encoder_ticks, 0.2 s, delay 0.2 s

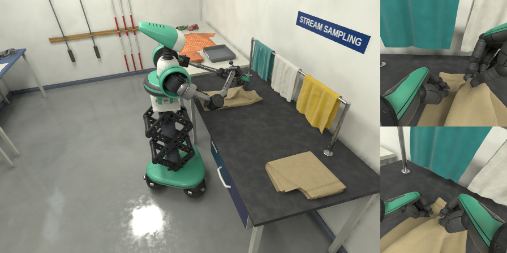R joints 57 9 -49 82 26 -73 52, 604 62 913, 0 31 -95, 100 4 1, 0, tips 14 39 124, 22 52 126, 1 51 125, -13 47 122, -28 49 109. L joints 55 46 -68 87 47 -19 70, 626 110 845, 19 -68 -70, -98 -14 -13, 0, tips 15 -44 124, 23 -53 126, 5 -43 123, -12 -47 122, -28 -49 110. Torso joints 252. Base. Camera -110 -1474 1830, 13 77 -62, 97 -23 -7
2698,2147,1495,2981,2347,1222,2644,0,14,39,124,22,52,126,1,51,125,-13,47,122,-28,49,109,2673,2576,1280,3039,2587,1829,2848,0,15,-44,124,23,-53,126,5,-43,123,-12,-47,122,-28,-49,110,252,0,0,2048

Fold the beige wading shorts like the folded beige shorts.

2687,2143,1502,2976,2348,1242,2653,0,21,79,101,18,27,113,5,40,119,-13,47,121,-28,49,109,2700,2564,1259,3007,2629,1838,2817,0,21,-81,100,18,-25,112,5,-35,119,-12,-47,122,-28,-50,110,252,0,0,2048
